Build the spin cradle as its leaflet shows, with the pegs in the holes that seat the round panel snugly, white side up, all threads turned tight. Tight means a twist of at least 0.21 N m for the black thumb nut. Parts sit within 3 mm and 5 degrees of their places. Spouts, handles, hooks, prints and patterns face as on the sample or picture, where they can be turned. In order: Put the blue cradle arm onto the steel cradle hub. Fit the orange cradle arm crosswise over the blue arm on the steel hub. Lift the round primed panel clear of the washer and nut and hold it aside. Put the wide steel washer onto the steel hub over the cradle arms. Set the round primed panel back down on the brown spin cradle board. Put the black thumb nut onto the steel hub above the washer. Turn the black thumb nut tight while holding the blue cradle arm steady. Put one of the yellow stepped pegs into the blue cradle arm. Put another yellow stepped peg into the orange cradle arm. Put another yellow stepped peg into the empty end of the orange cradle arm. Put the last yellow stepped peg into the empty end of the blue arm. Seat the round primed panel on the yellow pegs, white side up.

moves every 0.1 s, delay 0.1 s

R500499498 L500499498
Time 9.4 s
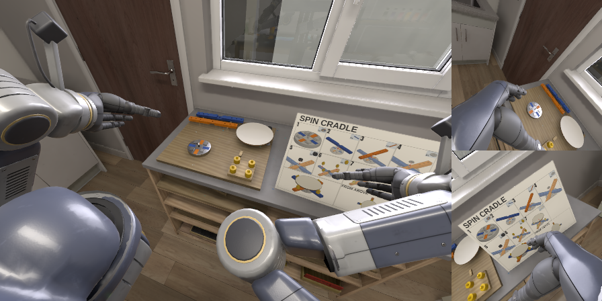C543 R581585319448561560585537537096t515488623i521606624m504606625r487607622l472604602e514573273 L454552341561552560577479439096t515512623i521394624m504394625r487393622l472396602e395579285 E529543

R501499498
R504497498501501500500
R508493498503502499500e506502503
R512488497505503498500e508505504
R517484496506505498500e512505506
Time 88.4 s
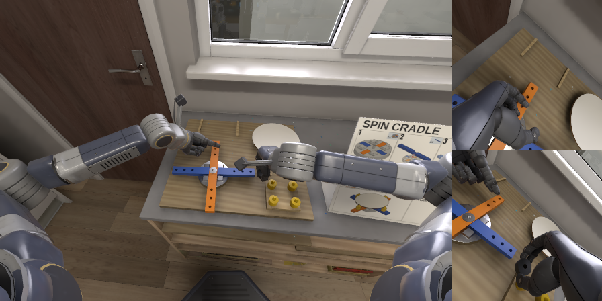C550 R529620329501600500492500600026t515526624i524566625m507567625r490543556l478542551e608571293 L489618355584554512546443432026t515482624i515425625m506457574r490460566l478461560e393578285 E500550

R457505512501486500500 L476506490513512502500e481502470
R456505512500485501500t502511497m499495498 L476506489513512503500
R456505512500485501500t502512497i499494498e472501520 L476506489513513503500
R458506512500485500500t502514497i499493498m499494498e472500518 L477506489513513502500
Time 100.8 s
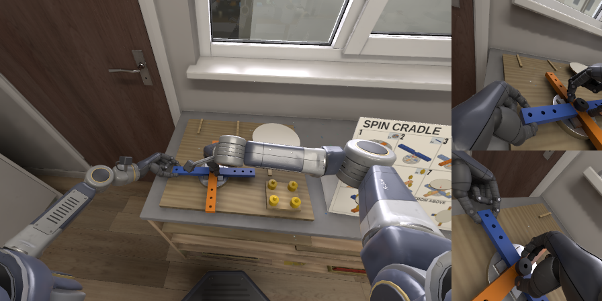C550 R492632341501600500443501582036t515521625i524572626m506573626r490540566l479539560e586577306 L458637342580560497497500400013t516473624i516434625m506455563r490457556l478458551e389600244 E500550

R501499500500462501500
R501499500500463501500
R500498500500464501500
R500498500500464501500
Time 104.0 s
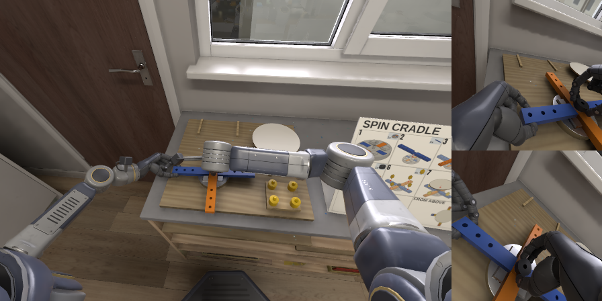C550 R492632341499600500504500600026t515525624i523566625m506565625r490542556l478542551e571585309 L457637342580560497497500400013t516473624i516434625m506455563r490457556l478458551e389600244 E500550

Rt500499500i500502500m500502500
R501500499500487499500t501498500i500503500m500503500e511497500
R502500499500457499500t501497500i500505500m500504499
R503500498500448500500t501497500e552491496
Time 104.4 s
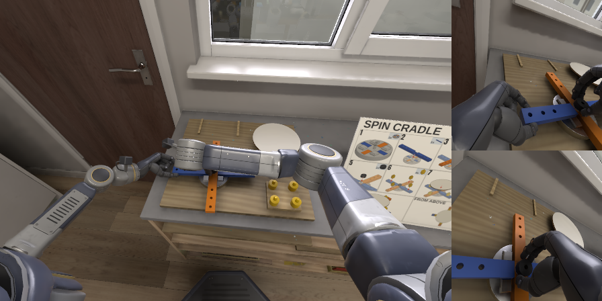C550 R492632341500600500538500592029t515524625i524568625m506568625r490542556l478542551e561586310 L458637342580560497497500400013t516473624i516434625m506455563r490457556l478458551e390600244 E500550

R502500498499446500500i500502500
R501500498499446499500m500501500r500498502l500499501e547488490
R501500498500450500500i500501500r500499504l501498505e538484491
R501499499500456501500m500501501l500499503e527479495
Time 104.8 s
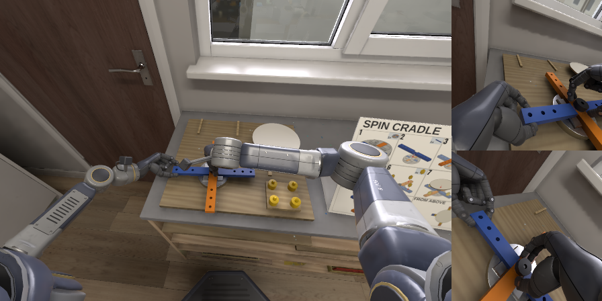C550 R492632341501600500451501587035t515521625i524571625m506571625r490541557l478541552e585580306 L458637342580560497497500400013t516473624i516434625m506455563r490457556l478458551e389600244 E500550

R501499500499460501500t500501500r500499506l501499506
R501499500499462501500m500501500
R501499500500464501500r500499505l501499504
R501499500500465501500r500500502
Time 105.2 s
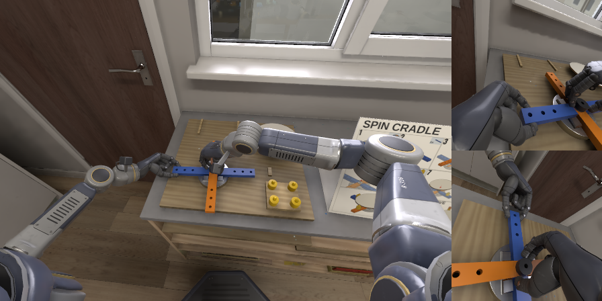C550 R492632341501600500413501550036t516521625i524572625m506572626r490540563l479540557e590575306 L458637342580560497497500400013t516473624i516434625m506455563r490457556l478458551e389600244 E500550

R501499499500463500500r500500502
R500499499500460500500
R500499499500457500500e472505510
R500500499500452500500
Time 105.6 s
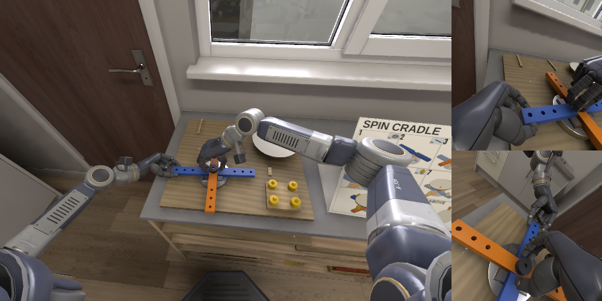C550 R492632341501600500400501496036t516522625i524572625m506572625r490540566l479539559e585579307 L457637342580560497497500400013t516473624i516434625m506455563r490457556l478458551e389600244 E500550

R500500499500448501500t499505500i500495500m500496500e451493516
R500499498500447501500
R501499499501447500500i500495500m500496500
R501499499500446499500t500504499i499499500m500499500
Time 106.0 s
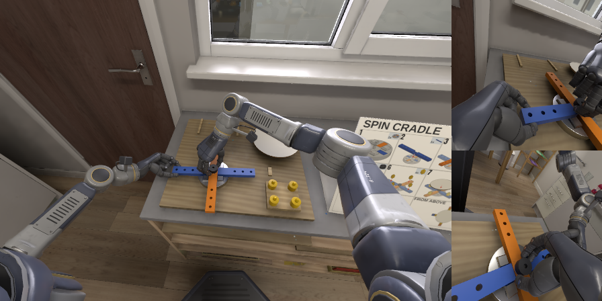C550 R492632341500600500438500422029t515525625i524568625m506569625r490540566l479539559e559575313 L458637342580560497497500400013t516473624i516434625m506455563r490457556l478458551e389600244 E500550

R501499499500457499500t501510497i499496499m500497499r500501498l500500499e441484498
R501499499501496500500t501516496i499493498m500495498r500500497l500500497
R502500499501534500500t500516496m500494498l501500497
R504500499501551499500t500517495i499492498m500494498r500500497e562513498
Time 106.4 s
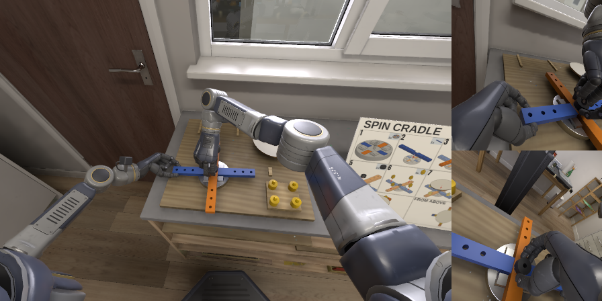C550 R493632341500600500472500404025t516527624i524568625m506567624r490540565l479539558e549572314 L458637342580560497497500400013t516473624i516434625m506455563r490457556l478458551e390600244 E500550

R503499499500554500500t502516496r500500497l501501498e562512492
R502499499500554500500t503513496l500500498
R501499499501553500500t503512497i499493498m500495498r500500497l500500498e550508485
R501499499501549500500t503511498i499494499m500496499l500500498
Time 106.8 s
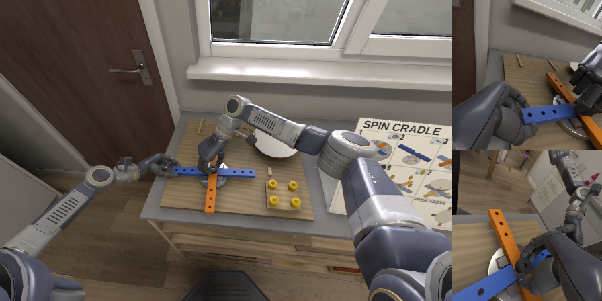C550 R492632341501600500412500452024t514528624i524567625m506567624r490540561l479540555e574578310 L457637342580560497497500400013t516473624i516434625m506455563r490457556l478458551e389600244 E500550

R501499499500545501500t502510498r500501497l500501498e531492490
R501500499500541501500l500501498e522490493
R501500498500538500500t501509498i499496499m500498500r500501498l500501498e512503493
R501500498500538500500t501505499i499497499m500499500r500501499l500501499e504510495
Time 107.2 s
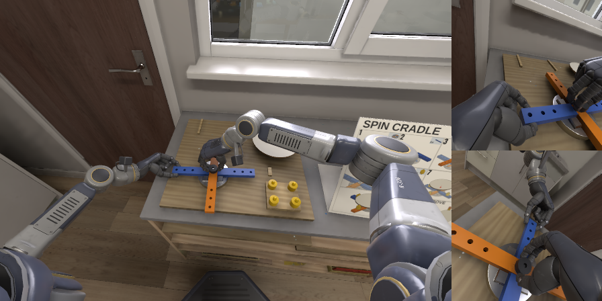C550 R492632341500600500403500526025t515527624i524567625m506567625r490541558l478541552e590577305 L457637342580560497497500400013t516473624i516434625m506455563r490457556l478458551e389600244 E500550

R501500499500539500500t502504499i499498499r500502500l500501500
R500500499500539500500t502503500m499500500r500501501l501500502
R500500499500541500500i499498500r500500502l501499503
R500500500500546500500t502506499i499497500m500499500
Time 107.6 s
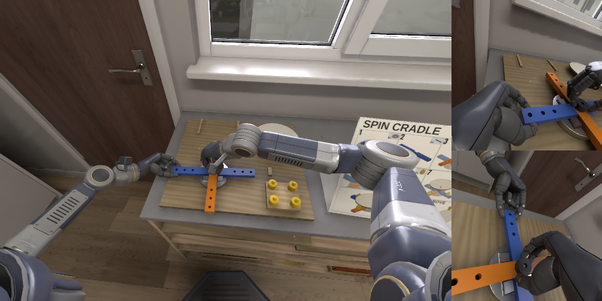C550 R492632341500600500434500575026t515526625i524568625m506567625r490542558l479541553e586581305 L457637342580560497497500400013t516473624i516434625m506455563r490457556l478458551e389600244 E500550

R500500500500551500500t502507498m500498499l500500501e460513510
R501500500500554499500t502506498m501499499l500500499
R501500500500554499500t501504499i500498500l500500499e446508509
R501499500501554499500t500502500i500499500m500500501l501500500
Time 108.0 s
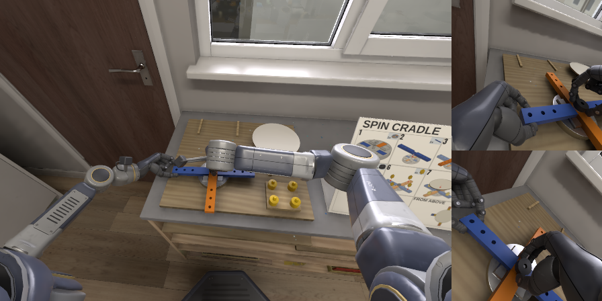C550 R492632341499600499504501600026t515526624i523567626m506567624r490542559l479541554e568586309 L457637342580560497497500400013t516473624i516434625m506455563r490457556l478458551e389600244 E500550

R501499499500551499500t500500501i500501500m499501501l500500501e448506501
R501500498500532499500t501499500i500503500m499503500
Rt501497500i500504500m500504500
R503500499499502499500t501496500i500505500m500505500
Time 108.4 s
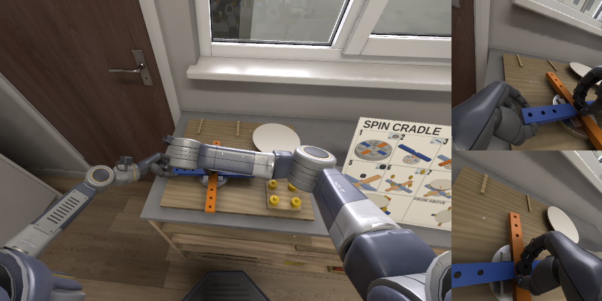C550 R492632341500600501558499581029t515524625i524569626m505569625r490542559l478540554e554588309 L458637342580560497497500400013t516473624i516434625m506455563r490457556l478458551e390600244 E500550

Rt500496500i500503500m500502500r500500501
R501499499500500500500m500501500r500499503l501499502
R500499499500496500500t500500499r500499505l501498503
R500500499500477500500e521496502
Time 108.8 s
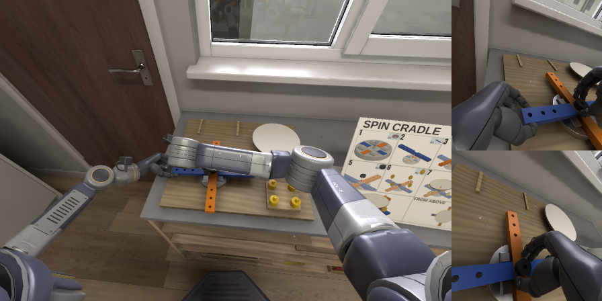C550 R492632341500600500558500581037t515520625i524572626m506572625r490541561l479540555e554588309 L458637342580560497497500400013t516473624i516434625m506455563r490457556l478458551e389600244 E500550

R501500499500457500500m501500500l500500502
R503499499500449500500r500500502l500500502e552492498
R502499499500447501500
R501500498499446501500e550490490
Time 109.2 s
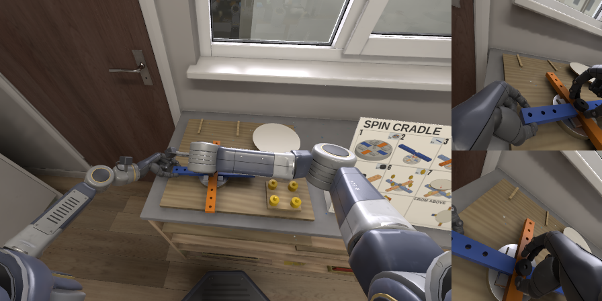C550 R493632341501600500509500600036t515521624i524572626m506572625r490540565l479539558e569585309 L458637342580560497497500400013t516473624i516434625m506455563r490457556l478458551e389600244 E500550

R500499498500448500500
R501499499500453500500e532479494
R501500499499458501500
R501499500499462501500e513485498
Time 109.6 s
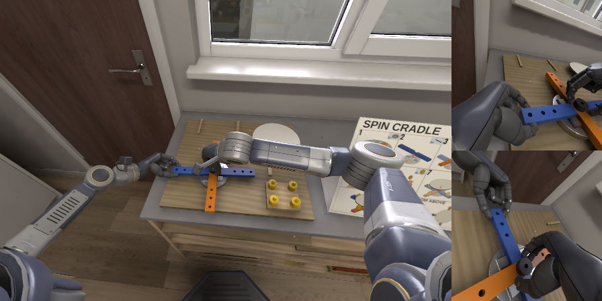C550 R492632341502600500431501572036t515521624i524572626m507572625r490540566l479539559e588577306 L458637342580560497497500400013t516473624i516434625m506455563r490457556l478458551e389600244 E500550

R501499500500463501500
R501498501500463501500
R500498500500463501500
R500499498500461501500
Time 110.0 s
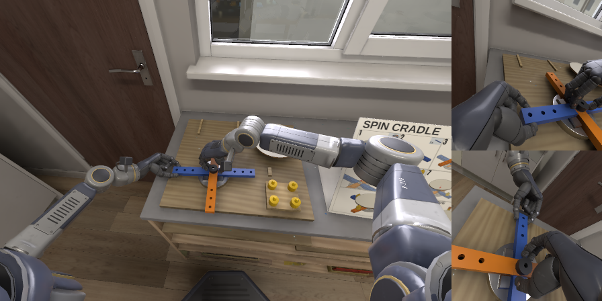C550 R493632341501600500405501531036t515521624i524572626m507572625r490540566l479539559e589576306 L458638342580560497497500400013t516473624i516434625m506455563r490457556l478458551e389600244 E500550

R500500498500459501500
R500500499500454500500e465501513
R501500499500449500500t500501500i500497499m500499500
R500498499501447500500t500504500i500494499m500495500
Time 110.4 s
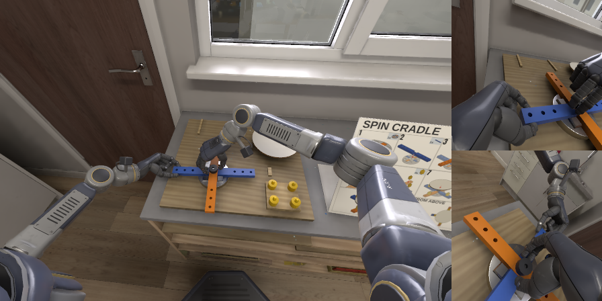C550 R492632341501600500408501460036t515521624i524572626m507572625r490540566l479539559e574579311 L457637342580560497497500400013t516473624i516434625m506455563r490457556l478458551e389600244 E500550

R500499498501447500500i500495500e439485513
R501499499500447500500t499504500m500496500
R502499499500448500500t500501500i500501500m499500500
R501499499500478500500t500508498i499497499m500497499r500500499l500501499
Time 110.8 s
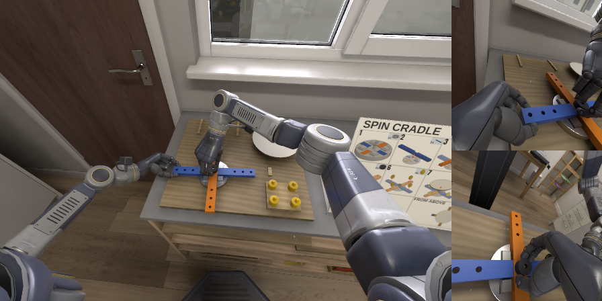C550 R492632341500600500456500410028t516525624i524568626m507567625r490540566l479539559e554574314 L458637342580560497497500400013t516473624i516434625m506455563r490457556l478458551e389600244 E500550

R502500499501522499500t501516496i499493498m500493497r500500497l501500498e525503503
R504501499501547499500t501520494i499491498m500491497l501500497
R504500499500553500500r500500497l501501497
R503499499500554500500t505519494i499489497m499492497r500500497l501500497e560513488
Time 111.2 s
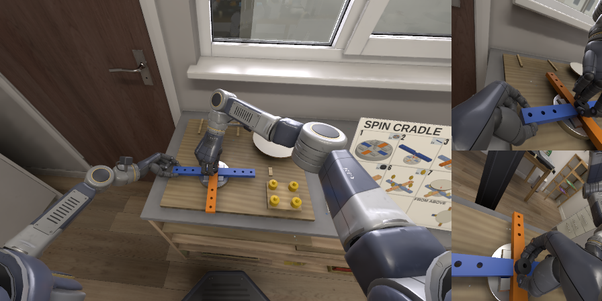C550 R492632341500600500445500416024t513527624i523567625m506565624r490540563l479539557e559575314 L458637342580560497497500400013t516473624i516434625m506455563r490457556l478458551e390600244 E500550

R502499498501554499500t505518495l500500498
R501500498501551500500t505517496r500500497l500500498e546503485
R501499498500547501500t505516496i499490498m500493498l500500498
R501499498500544500500t504515496i499491498m500494498r499500497l500501498
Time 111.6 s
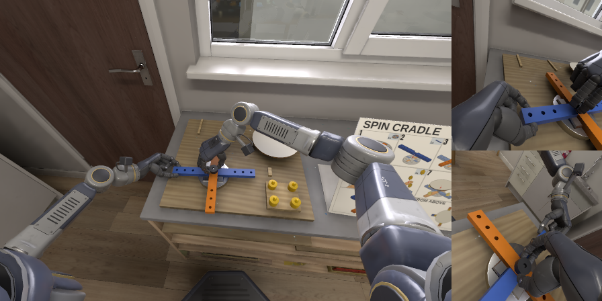C550 R492632341501600500402501480024t514527624i524567625m506565624r491540560l479539554e582579308 L458637342580560497497500400013t516473624i516434625m506455563r490457556l478458551e389600244 E500550

R501500498501540500500t504513497i499493499m500495499r499501498
R500500498501537500500t504511497i499494498m500496499r500501498l500501499e509503495
R500500498501538500500t504509498i499495498m500497499l500501499e501513496
R500500498501539500500t503508499i499495499m500498500r500501499
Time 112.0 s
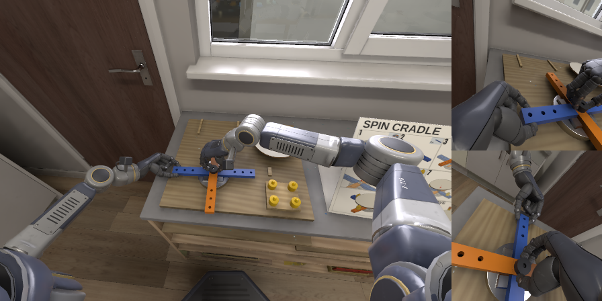C550 R493632341501600499412501547024t515526624i524567625m506565624r490541557l479540552e590578305 L457637342580560497497500400013t516473624i516434625m506455563r490457556l478458551e389600244 E500550

R500500498501539500500m500498499l500501499
R499500499501544500500t503512498i499493499m500497499r499501499
R499500499501550500500t503511497r500501499e465513509
R499500499501553500500t503509498i499496499m500499500
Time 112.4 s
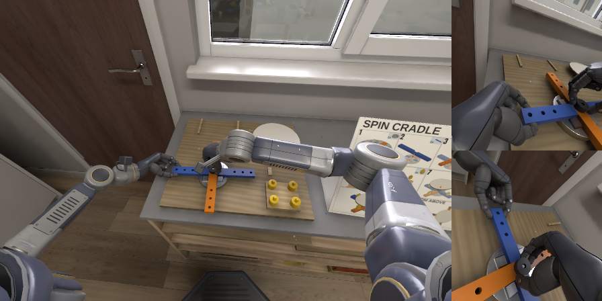C550 R493632341501600499449501586025t515526625i524567625m506564624r490542557l478541551e584582306 L457637342580560497497500400013t516473624i516434625m506455563r490457556l478458551e389600244 E500550

R499500500501554500500t503507498i499497499e449509510
R499499500501554500500t501503500i500499500
R499499500501553499500t500501500i501500500m500500499
R499499500501525499500t500499500i500502500m500502500e472503500
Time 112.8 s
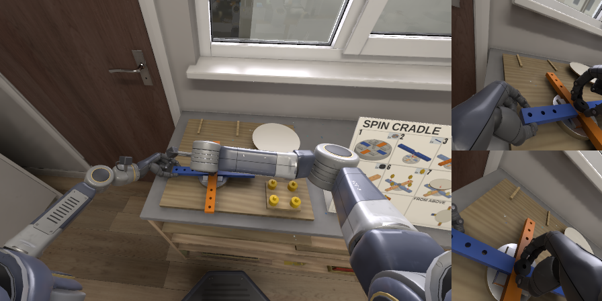C550 R493632341499600499527501596026t515525624i523567625m506564625r490542556l478542551e564587310 L457637342580560497497500400013t516473624i516434625m506455563r490457556l478458551e389600244 E500550

R500500499501482500500t501498500i500503500m500503500e516495501
R502499500501455500500t501497500i500505500m500504500
R503499499501448500500t501497500e551491496
R501499499500447501500
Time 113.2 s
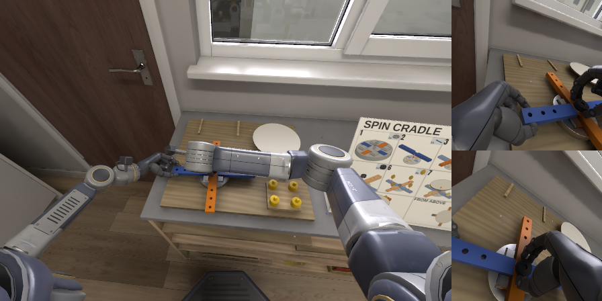C550 R493632341501600500507500600033t515522625i524571625m506568624r490542556l478542551e572585309 L458637342580560497497500400013t516473624i516434625m506455563r490457556l478458551e389600244 E500550

R500499498500446500500t500499500m500502500r500498502l500499502e546488490
R500499499500449500500m500502501r500499504l500499503e538482492
R501499499500455501500t500501500l501498506e525478496
R501499500500460501500r500499506
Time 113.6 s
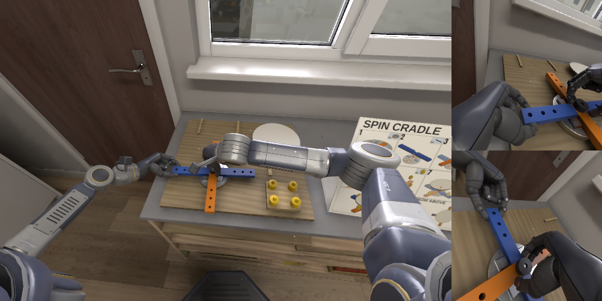C550 R492633341502600499435501576036t515520625i524572625m506571625r490541559l478541553e588578306 L458637342580560497497500400013t516473624i516434625m506455563r490457556l478458551e389600244 E500550

R501499500500462501500m500501500l500500503
R501498500500463501500r500499504l500500502
R501498500500463501500l500500502
R500499499500461501500r500500502
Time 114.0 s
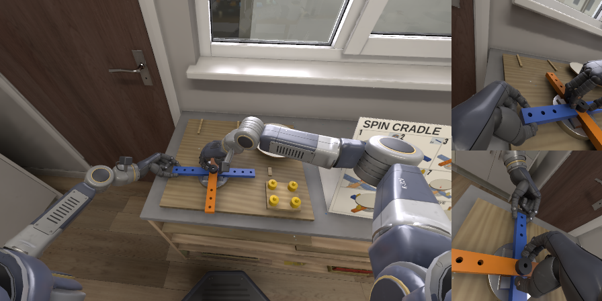C550 R493632341501600500404501529036t516521625i524572625m506572625r490540564l478540558e589577306 L458637342580560497497500400013t516473624i516434625m506455563r490457556l478458551e389600244 E500550

R500500499500459501500
R500500499500456500500l500500501e468502512
R500499498500451500500
R500498499500447500500t499506500i500495500m500495500
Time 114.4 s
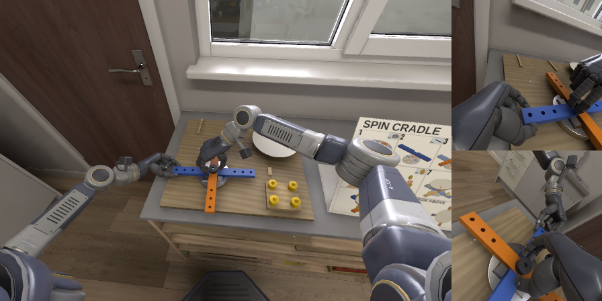C550 R492633341501600500403501475036t516521625i524572625m506572625r490540566l478539559e580579308 L457637342580560497497500400013t516473624i516434625m506455563r490457556l478458551e389600244 E500550

R500500499500446500500e440486513
R501499499501447500500i500495500m500495500
R501499499501447500500t500505499
R502499498500467500500t501512496i499494498m500496498r500501498l501500498
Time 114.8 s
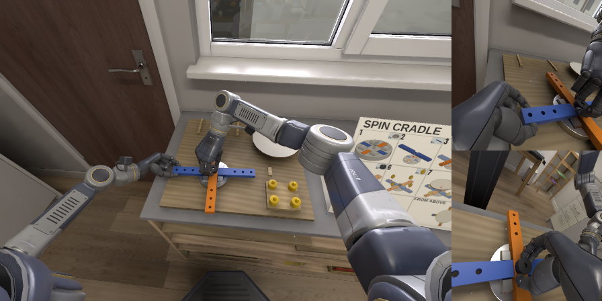C550 R492632341500600500451500413028t515526625i524569626m506568625r490540566l478539559e556574314 L458637342580560497497500400013t516473624i516434625m506455563r490457556l478458551e389600244 E500550

R502499499500509499500t501517495i498491497m500494497r500500497e509499500
R503500499501541499500t501514496i499494498m500496498l501500497
R504499499501552500500t501515496i499492498m500494498r500500497e564514496
R503499499500554500500t503517495i499491498m500493498r500500497l500500498e561514490
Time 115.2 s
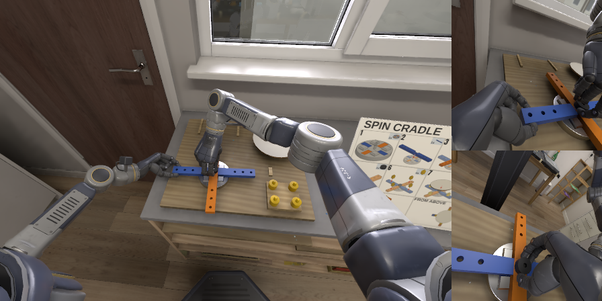C550 R493632341501600500442501419024t514528624i524568625m506566624r491540563l479539557e564576313 L458637342580560497497500400013t516473624i516434625m506455563r490457556l478458551e389600244 E500550

R501499499500555500500l500500498
R501499499501552500500t504516496r500500497l500500498e548507484
R501499499501548501500m500494498l500501498
R501499498501544501500t503514496i499492498r499501497l500501498e529493490
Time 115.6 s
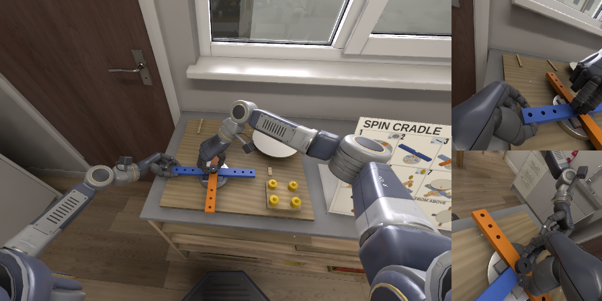C550 R492632341501600500401501484024t514528624i524568625m506566624r491540560l479540554e584579307 L458637342580560497497500400013t516473624i516434625m506455563r490457556l478458551e389600244 E500550

R500499498500541501500t503513497i499493499m500495499l500501498e519498492
R500500499500538501500t503511497i499494499m500496499l500501498e509508493
R500500499501537500500t503511498m500497499r500501499
R500500498501538499500t502509498i499496499m500498499r500501499
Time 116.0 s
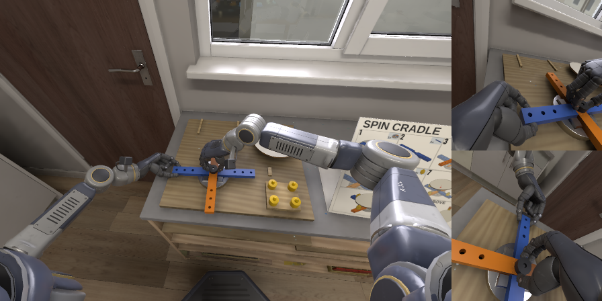C550 R492632341500600499410500544024t515527624i524567625m506566625r490541557l478541552e590579304 L457637342580560497497500400013t516473624i516434625m506455563r490457556l478458551e389600244 E500550

R500500499501539499500t502508499m500499500
R500500499501542500500t502507499i499497499r500502499
R500499500501548500500t503506499m500499500r500501500
R500499500501552500500r500500501l500500501e457513510
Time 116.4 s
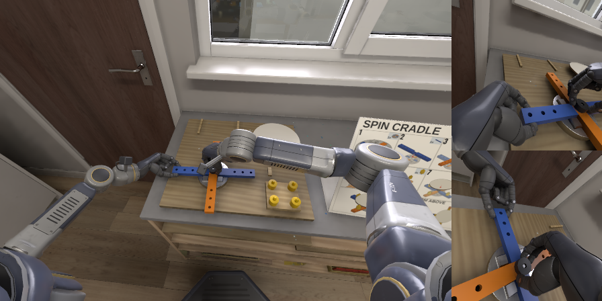C550 R493632341500600500452500588025t514526625i524567625m506566625r490542556l478541551e582584306 L457637342580560497497500400013t516473624i516434625m506455563r490457556l478458551e389600244 E500550

R499500500501554500500t502505499i500498500m500499500r500499502
R499499500501554499500t501503499i500499500m501500500r500500501e445508508
R500499500500554499500t500501500i501500500m500501500r500501499l500500499
R500499500500546499500t501500500i500501500m500501500e454503501
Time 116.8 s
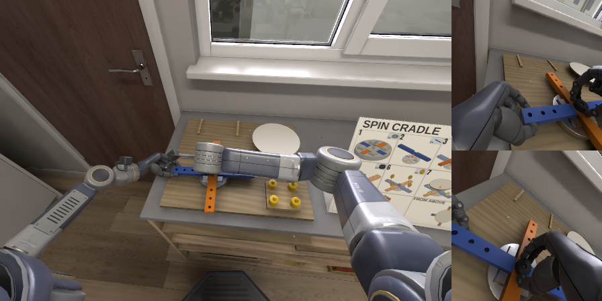C550 R492632341499600500530500595027t514525625i524567625m506566625r490542558l478541552e560588309 L457637342580560497497500400013t516473624i516434625m506455563r490457556l478458551e389600244 E500550

R501499499500525499500t501499500i500503500m499503500
Rt501497500i499505500m500504500
Rt501497500i500503500
hold
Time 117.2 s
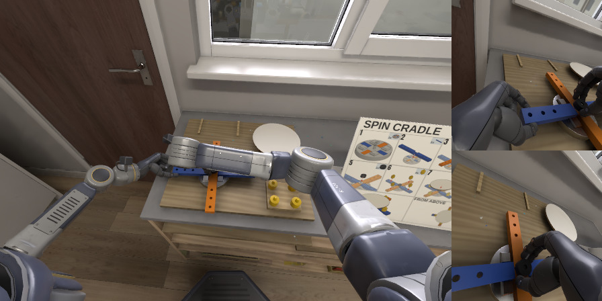C550 R493632341500600500559500581033t514522625i523571625m506570625r490543557l478541551e554588309 L458637342580560497497500400013t516473624i516434625m506455563r490457556l478458551e389600244 E500550

Rm500501500r500498502l500500501
Ri500501500m500501500r500498504l501498505
R501500498r500497505l500499504
Rr500499506
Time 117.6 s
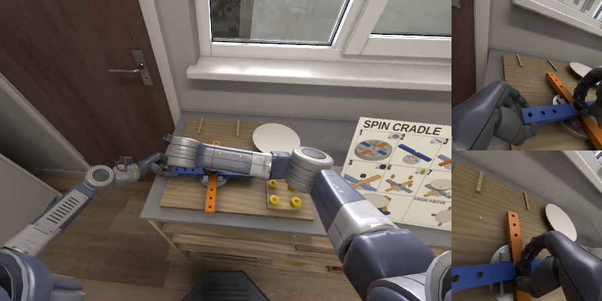C550 R493632341500600500559500581035t515521625i524571625m506571625r490541558l478541553e554588309 L458637342580560497497500400013t516473624i516434625m506455563r490457556l478458551e389600244 E500550

Rl501499503
Rr500501503
Rr500500502l501499503
R501500499501499500500r500500502
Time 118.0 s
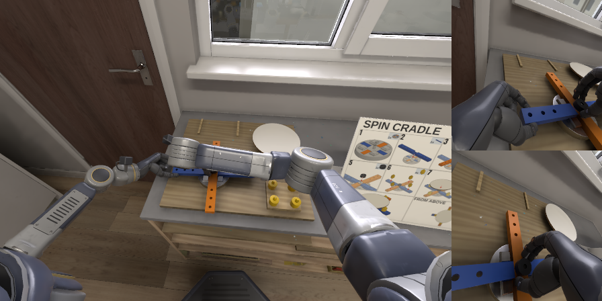C550 R493632341500600500559500581036t515521625i524572625m506572625r490540564l479539557e554588309 L458637342580560497497500400013t516473624i516434625m506455563r490457556l478458551e389600244 E500550

R501500500500482500500l500500502
R501499500500460500500
R502499499500449500500e551493498
R502499498500447500500
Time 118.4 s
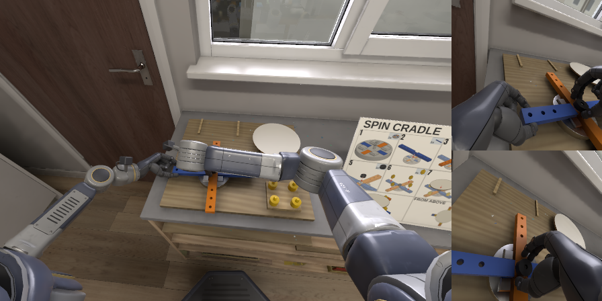C550 R493632341501600500523500597036t515521625i524572625m506572625r490540566l479539560e568587309 L458637342580560497497500400013t516473624i516434625m506455563r490457556l478458551e390600244 E500550

R501499499500447501500e551489492
R500499499500447501500
R501499499500451501500e535480493
R501499499499457501500
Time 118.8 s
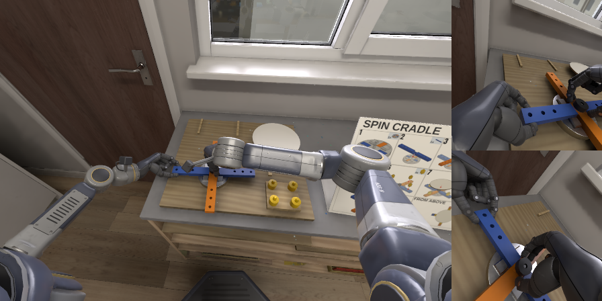C550 R492632341501600500454500589036t515521625i524572625m506572625r490540566l479539560e583583306 L458637342580560497497500400013t516473624i516434625m506455563r490457556l478458551e389600244 E500550

R501499499499460500500
R501499500500462501500
R501499500500463501500
R501499500500463501500
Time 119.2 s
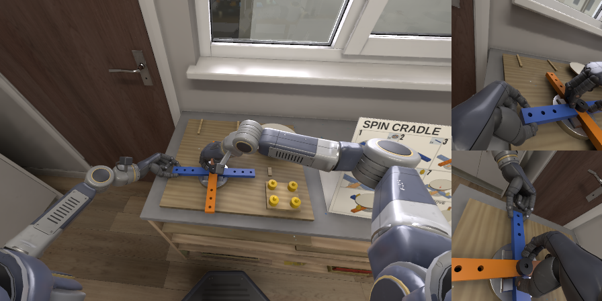C550 R492633341501600500411501545036t515521625i524572625m506572625r490540566l479539560e590577305 L458638342580560497497500400013t516473624i516434625m506455563r490457556l478458551e389600244 E500550

R500499499500460501500e484506506
R500499499500459501500
R500499499500455500500
R500500498500450500500t500502499e456496515
